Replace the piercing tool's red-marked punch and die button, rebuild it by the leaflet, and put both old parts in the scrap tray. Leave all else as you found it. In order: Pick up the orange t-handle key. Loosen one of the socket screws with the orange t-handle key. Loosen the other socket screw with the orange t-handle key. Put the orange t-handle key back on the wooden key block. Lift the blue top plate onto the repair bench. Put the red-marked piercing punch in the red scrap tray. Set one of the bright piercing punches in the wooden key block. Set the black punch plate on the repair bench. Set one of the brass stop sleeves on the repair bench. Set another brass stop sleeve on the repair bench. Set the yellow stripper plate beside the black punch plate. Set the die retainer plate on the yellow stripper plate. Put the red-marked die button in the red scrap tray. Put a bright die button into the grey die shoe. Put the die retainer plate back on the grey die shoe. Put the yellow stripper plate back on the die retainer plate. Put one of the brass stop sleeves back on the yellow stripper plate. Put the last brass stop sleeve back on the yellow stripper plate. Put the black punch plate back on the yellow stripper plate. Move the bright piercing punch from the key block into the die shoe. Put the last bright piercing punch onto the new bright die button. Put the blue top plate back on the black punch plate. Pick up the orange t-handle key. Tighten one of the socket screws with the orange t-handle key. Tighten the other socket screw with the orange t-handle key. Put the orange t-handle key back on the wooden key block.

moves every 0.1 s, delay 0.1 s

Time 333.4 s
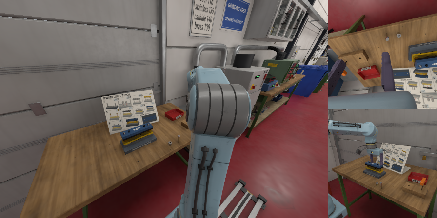C528 R539576376500600499418499443072e526522296

hold
B500496500
B500486500
B500473500
B500460500
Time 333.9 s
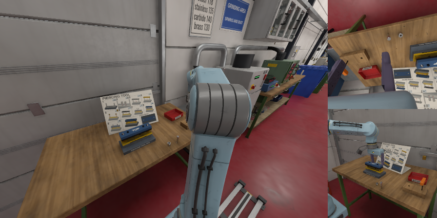C528 R539576376500600499418499443072e525522295

B500450501
B500444501
B500441500
B500443500
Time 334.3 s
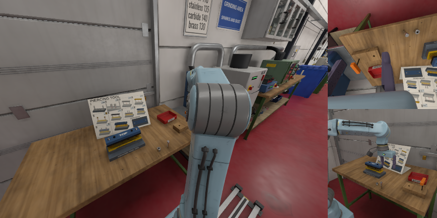C528 R539576376500600499418499443072e526522296

B500447501
B500455500
B500465500
B500477500
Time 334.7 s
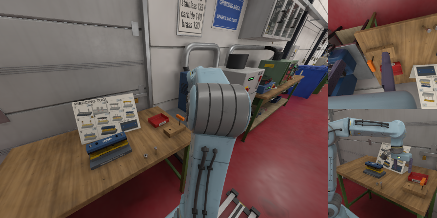C528 R539576376500600499418499443072e526522296

hold
hold
hold
hold
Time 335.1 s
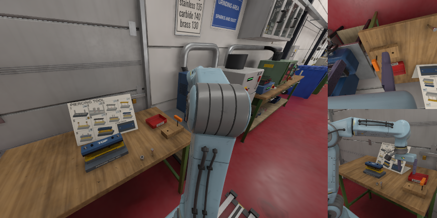C528 R539576376500600499418499443072e527522296

hold
hold
R498504506500500500464
R496508513
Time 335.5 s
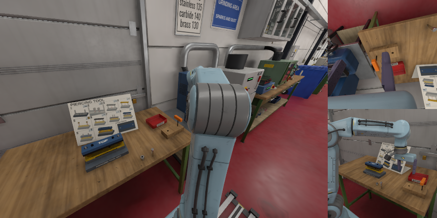C528 R539576376500600499418499443072e526522296

R493515524500499500500
R491520531500498500500
R489523537500498500500
R488525540501498500500
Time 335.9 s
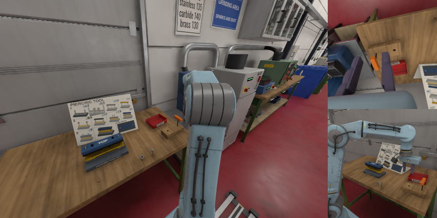C528 R535583387500600499419499441036e526524305

R488526542501498500500
R489526541
R488526541500498500500
R488525540
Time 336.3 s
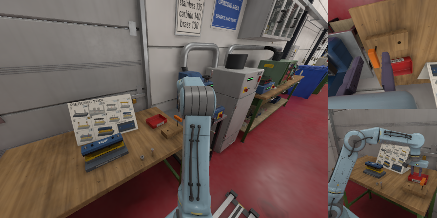C528 R530594405500600499420499440036e525531323

R489524538501498500500
R490522534
R492516526501499500500
R495510517
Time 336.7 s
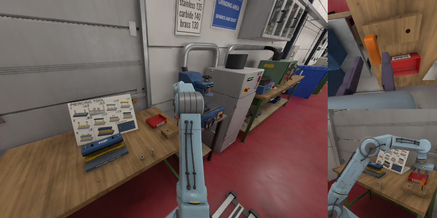C528 R525605421500600499422499437036e524541339

R499504507
R500501502
R500500500
hold
R500501500
R502506501500502500500
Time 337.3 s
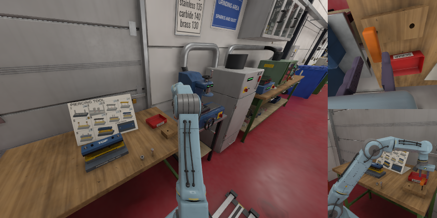C528 R524606424500600500422500437036e523545343

R502514502500503500497
R502523502
R501528502500501500500
R502525502
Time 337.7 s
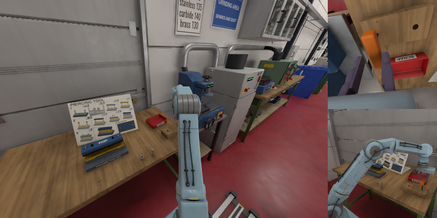C528 R525612425500600500421500439033e523546344

R502518502
R501508500
R500502500
hold
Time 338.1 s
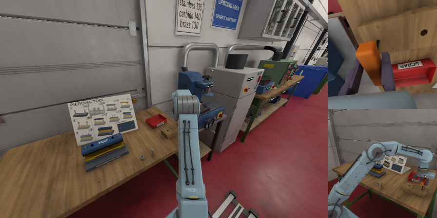C528 R525620425500600500420500440033e524548346

R500500500500500500467
hold
hold
hold
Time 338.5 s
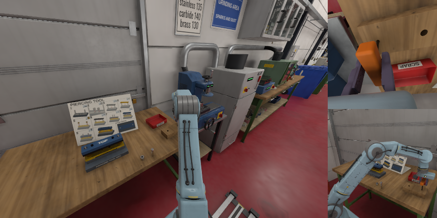C528 R525620425500600500420500440025e524548346

hold
hold
hold
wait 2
R500491500
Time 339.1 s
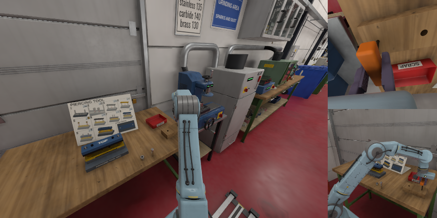C528 R525620425500600500420500440021e524548346

R500481500
R500469500
R498460499500501499500
R490457494500506500500
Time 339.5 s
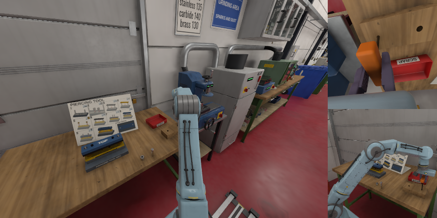C528 R525612425500600500420500440021e523546345

R479459489500511500500
R466471482500517500500
R456485478500522500500
R452493476500524501500
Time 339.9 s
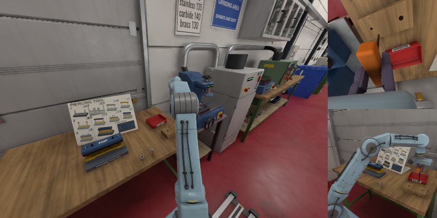C528 R516596421500600500411500454021e518541339

R451495475500525501500
R451495475499525500500
R451495475499525500500
R451495475500526501500
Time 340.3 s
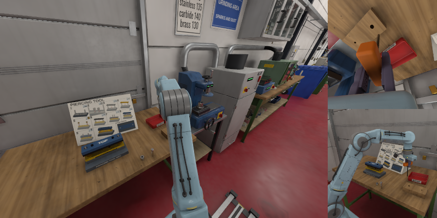C528 R496593410500600500401500489021e509536329

R452494475500526501500
R451495475500525500500
R451495476500525500500
R451495475500525501500
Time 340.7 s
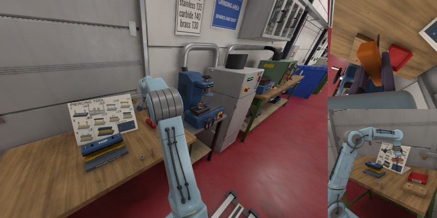C528 R474591398500600500404500528021e501533321

R452495475500525501500
R451495475500526501500
R451495475499526501500
R452495476499525500500
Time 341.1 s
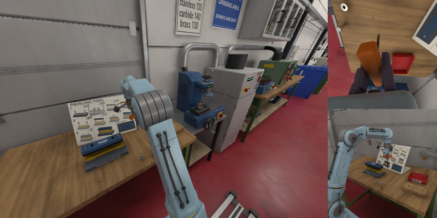C528 R456589388500600500418500558021e492533315

R451495476500525500500
R450495475500525501500
R452495475500525501500
R453495475500525501500
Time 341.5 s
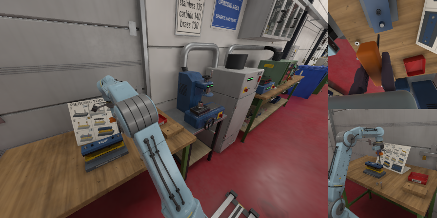C528 R432587376500600500451500587021e482536311

R453495475500525501500
R453495476500524500500
R458496479500522500500
R468497484500517501500
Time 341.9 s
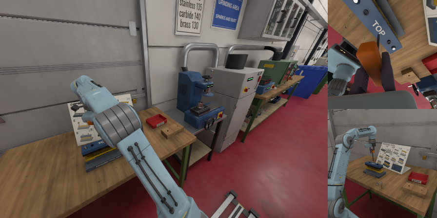C528 R411584364500600500486500599021e469542308

R480497489500513501500
R492499495500522501500
R500501498500530500500
R502503499499522500500
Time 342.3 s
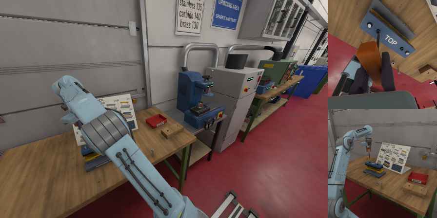C528 R401583359500600500515500599021e463546307

R501505500
R500505501
R500503500
hold
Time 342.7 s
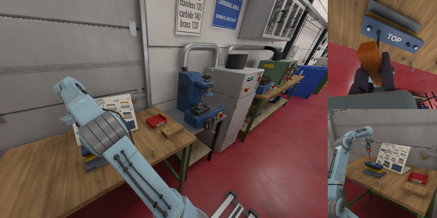C528 R402585359500600500534500594021e462546306

hold
hold
R502506498501504500500
R504513497501507500500
